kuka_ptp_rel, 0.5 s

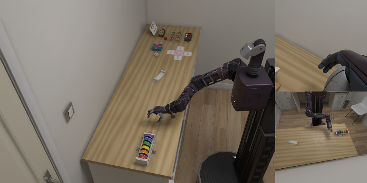R joints 45 24 -66 97 -10 -74 91, 599 -53 924, 47 10 -88, 84 -35 41, 57, tips 12 4 105, 20 74 106, 5 74 105, -8 34 56, -18 33 51. Torso joints 717. Base. Camera 614 1178 2271, 4 -74 -67, -100 0 -7

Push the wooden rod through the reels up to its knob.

END
